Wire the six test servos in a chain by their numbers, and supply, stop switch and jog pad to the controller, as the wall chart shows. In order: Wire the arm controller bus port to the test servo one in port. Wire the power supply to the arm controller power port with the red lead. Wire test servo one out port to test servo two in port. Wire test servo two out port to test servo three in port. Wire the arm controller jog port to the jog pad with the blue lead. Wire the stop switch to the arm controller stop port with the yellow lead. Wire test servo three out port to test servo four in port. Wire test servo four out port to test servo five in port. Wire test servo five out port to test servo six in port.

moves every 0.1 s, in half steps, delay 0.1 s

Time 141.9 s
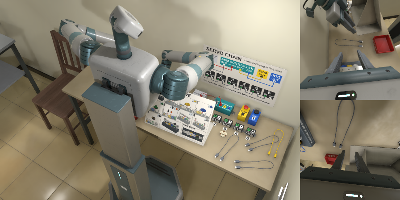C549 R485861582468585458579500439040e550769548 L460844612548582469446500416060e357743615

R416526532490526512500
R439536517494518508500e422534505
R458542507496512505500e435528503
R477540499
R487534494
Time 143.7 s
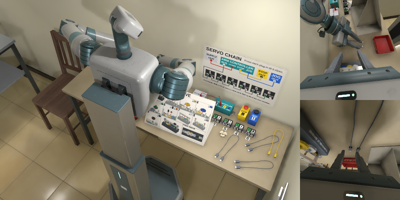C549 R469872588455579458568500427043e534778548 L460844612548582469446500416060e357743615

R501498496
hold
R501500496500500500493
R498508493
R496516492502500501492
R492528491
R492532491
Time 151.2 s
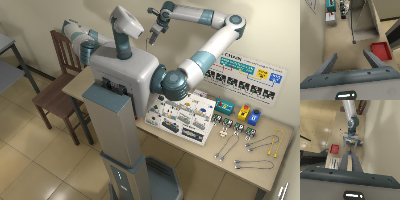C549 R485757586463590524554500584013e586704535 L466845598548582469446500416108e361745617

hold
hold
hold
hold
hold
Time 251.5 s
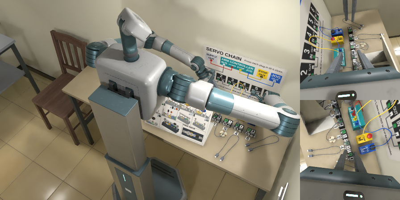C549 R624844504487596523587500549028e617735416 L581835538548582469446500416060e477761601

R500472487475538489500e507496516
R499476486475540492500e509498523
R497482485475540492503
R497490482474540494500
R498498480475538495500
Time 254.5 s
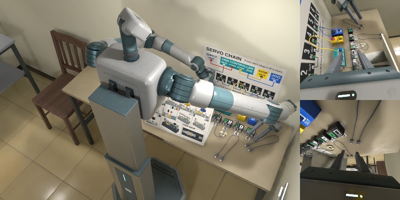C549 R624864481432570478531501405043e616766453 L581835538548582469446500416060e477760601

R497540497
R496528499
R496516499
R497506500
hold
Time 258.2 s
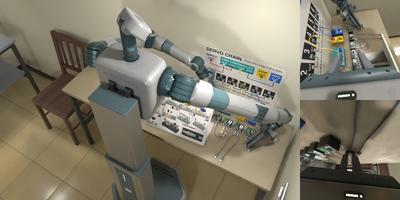C549 R622879480432570478531500405013e609778465 L581835538548582469446500416060e477760601

R497450497503496497500e530450455
R498436496504492493500e539434441
R498426496505486488500
R498420496507480485500
R500418497508474481500
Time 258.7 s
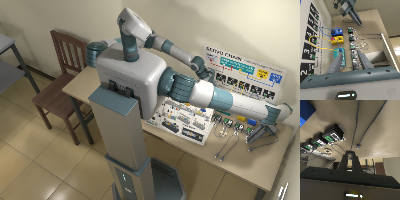C549 R622866480439575474539500408013e617762448 L581835538548582469446500416060e477760601

R503418497512470479500
R503418497515466476500
R504420498516464477500
R503420500518464476500
R503420503518464479500
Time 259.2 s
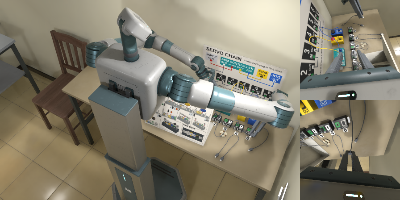C549 R623849479461587470561500421013e620745432 L581835538548582469446500416060e477760601

R502418501520464480500
R503416503520464483500
R502414501520464483500
R503410503518462484500
R500410503519460487500
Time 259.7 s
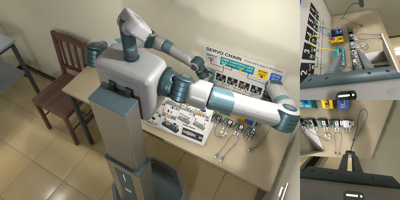C549 R625832480481595475579500438013e619736422 L581835538548582469446500416060e477760601

R500408503519460490500
R497406503519460490500
R499406504521460491500
R497406503519458493500
R496404505519458495500
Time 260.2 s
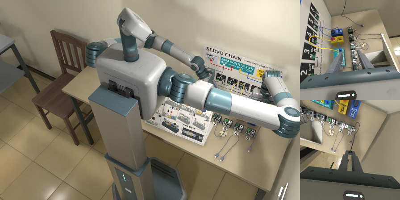C549 R625812481495599486594500465013e615726409 L581835538548582469446500416060e477760601

R496404505521458497500
R495404506521460497500
R495404506520460498500
R492404509520458498500
R490406515520458501500e485492474
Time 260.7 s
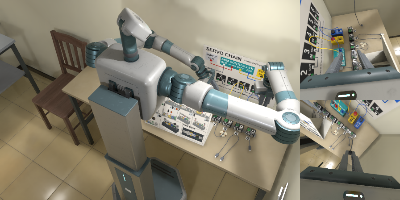C549 R625792482500600501600500497013e609718399 L581835538548582469446500416060e477760601

R487412525519458503500
R482418537520458504500
R476424550519458505500
R473428561519458505500
R469432568518456507500
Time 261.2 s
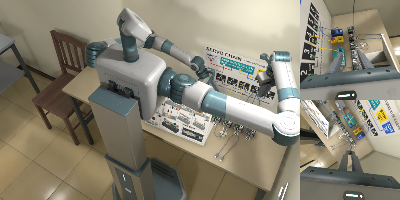C549 R621772491494598517595500532013e608718397 L581835538548582469446500416060e477760601

R467434574518456507500 L496496499501500498503
R464436574516456508500 L495492503
R464436574516458508500 L493484505500500500512
R465434573515458510500 L495476509
R465434573514458512500 L498470509498500499518
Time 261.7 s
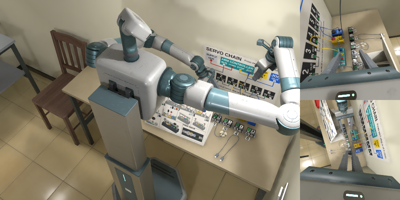C549 R615758507481595525579500561013e615720411 L581833538548582469446500416074e477759602

R465436570512458510500e532502587 L509474505
R466440565511460512500e529500587 L521482497500500500512
R469446555509466511500e524496577 L534496487500500500500
R476456545508472509500 L538506480501500498503
R481468531505480507500 L534512479
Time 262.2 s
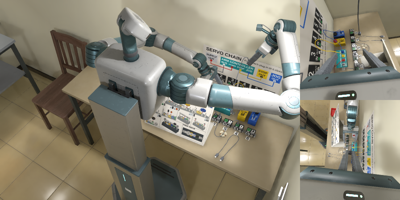C549 R609746521466591524559500581013e622719428 L586830538548582469446500416107e481758599

R486478520505488504500 L523510482
R489488509503494503500 L511506491
hold
R494496500
hold
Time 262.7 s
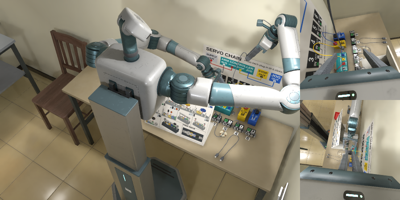C549 R607743524463590524554500584013e622719432 L590832536549582469446501416107e483759596

hold
hold
hold
hold
R494498498
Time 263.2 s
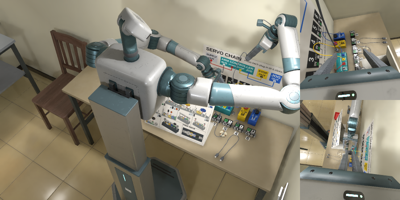C549 R608743524463590524554500584013e623719432 L590832536549582469446501416107e483759596

hold
hold
hold
hold
hold
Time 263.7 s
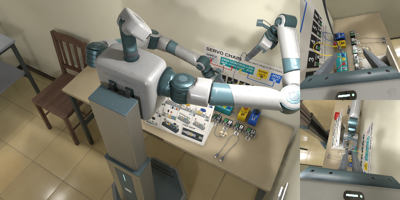C549 R607743524463590524554500584013e622719431 L590832536549582469446501416107e483759596

hold
hold
hold
R497498500
hold
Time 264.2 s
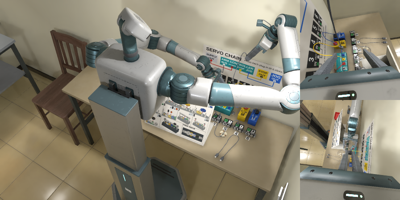C549 R607743524463590524554500584013e622719431 L590832536549582469446501416107e483759596

hold
hold
hold
hold
hold
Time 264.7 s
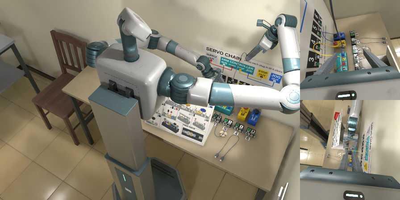C549 R608743524463590524554500584013e623719432 L590832536549582469446501416107e483759596

hold
hold
hold
hold
hold
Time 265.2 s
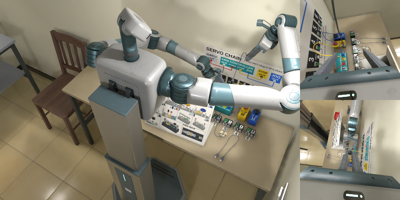C549 R608743524463590524554500584013e623719432 L590832536549582469446501416107e483759596

hold
hold
hold
hold
hold
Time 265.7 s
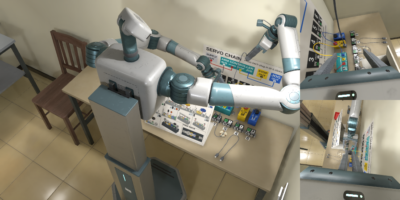C549 R608743524463590524554500584013e623719432 L590832536549582469446501416107e483759596

hold
hold
hold
hold
hold
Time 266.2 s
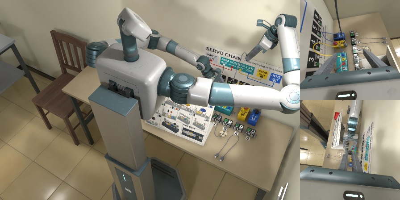C549 R608743524463590524554500584013e623719432 L590832536549582469446501416107e483759596

hold
hold
hold
hold
hold
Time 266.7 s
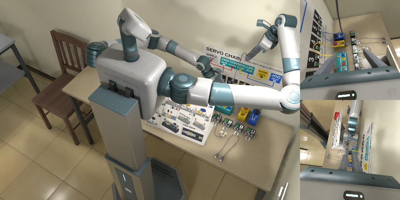C549 R608743524463590524554500584013e623719432 L590832536549582469446501416107e483759596

hold
hold
hold
hold
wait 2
L504498495498506499485
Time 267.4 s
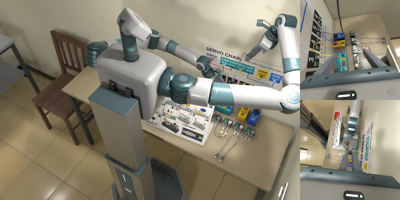C549 R608743524463590524554500584013e623719432 L590832536549582469446501416107e483759596

L514500493498512499460
L530502489497522497465
R497498497 L541502485495528496466
L546500479495528496500
L542500478495524496495
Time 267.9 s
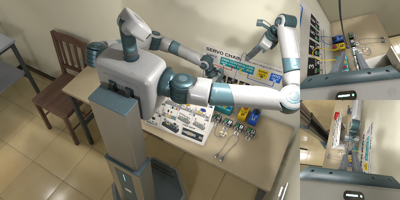C549 R607743524463590524554500584013e623719432 L595833534546581463437500422033e487760593

L529498480
L517498486
Le514496486
L500498494501500498500
hold
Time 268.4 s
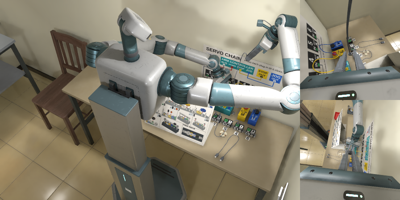C549 R608743524463590524554500584013e622719431 L601833530543579456429499430028e493761585

hold
hold
L497496500500500500472
hold
hold
